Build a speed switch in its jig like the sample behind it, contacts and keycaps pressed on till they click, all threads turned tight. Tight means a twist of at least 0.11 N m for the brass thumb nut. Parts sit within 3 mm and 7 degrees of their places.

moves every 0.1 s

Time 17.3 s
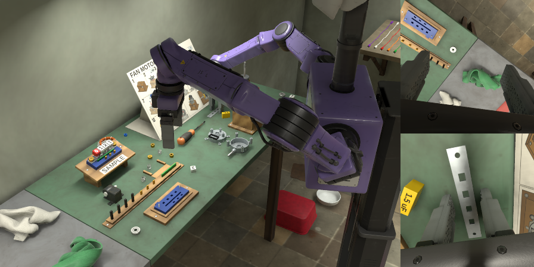C533 R514769713500600500417500556036e579670684 L478667512500600500484500401094e541624458

hold
hold
R500499500
R500493500
R500485500
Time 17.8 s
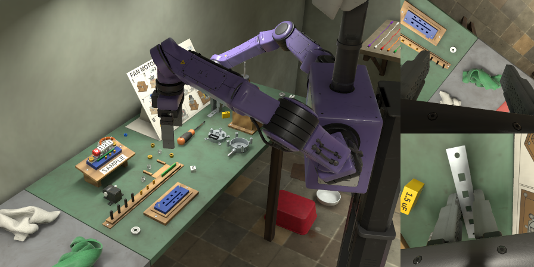C533 R514768713500600500417500556020e580670684 L478667512500600500484500401094e541624458

R499471496
R497459489
R492454472500500499500
R487455455
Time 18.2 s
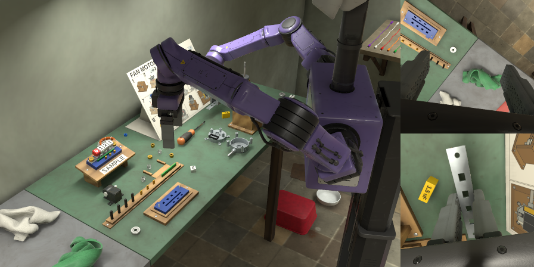C533 R512755708500600500417500556020e585665685 L478667512500600500484500401094e541624458

R482465438
R478475427
R477487421
R476494419
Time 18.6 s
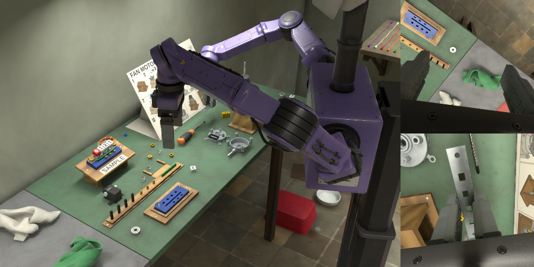C533 R505747684501600501417500556020e583660683 L478667512500600500484500401094e541624458

R477498418
R476500418
R477500418499501500500
R476501418
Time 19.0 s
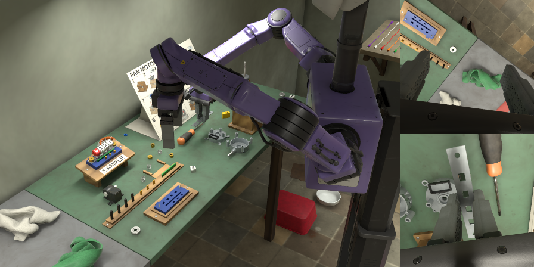C533 R497746657501600501418500557020e571655678 L478667512500600500484500401094e541624458

R476501417
R476501417
R476500417
R476500417
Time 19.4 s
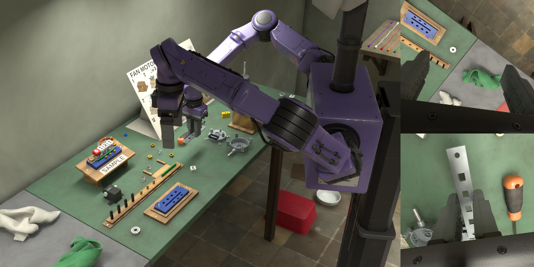C533 R489746629501600501418500557020e556653667 L478667512500600500484500401094e541624458

R475500417
R475501417
R475501417
R476501416
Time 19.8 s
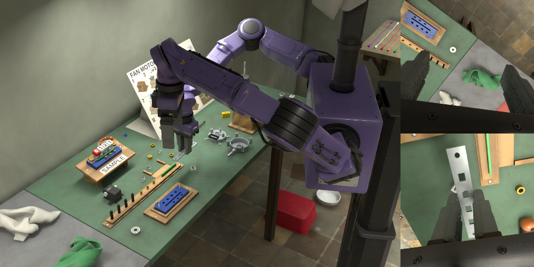C533 R481746602501600501418501557020e541654651 L478667512500600500484500401094e541624458

R476501416
R476501417
R477503421
R479507427499501501500
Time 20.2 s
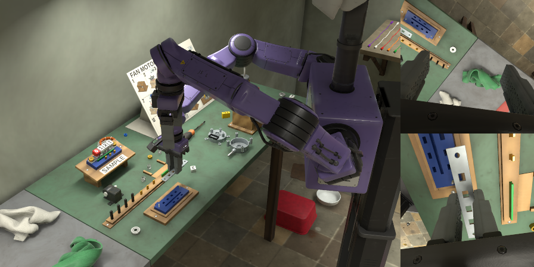C533 R474747578501600501418501557020e531660629 L478667512500600500484500401094e541624458

R484518443
R489527460
R494530479
R497525491
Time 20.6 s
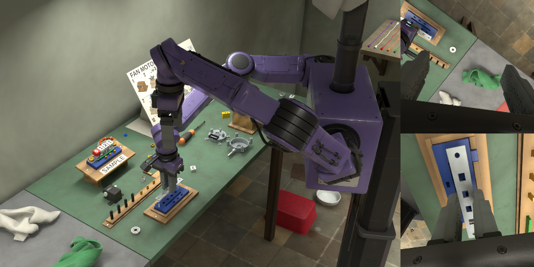C533 R469755562501600500418500558020e528669614 L478667512500600500484500401094e541624458

R499516498
hold
hold
hold
hold
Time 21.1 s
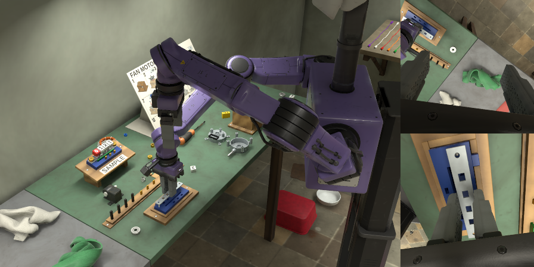C533 R469758561500600500418500558020e528672613 L478667512500600500484500401094e541624458

hold
R500500500500499500500
R500502500
R500505500
R500507500
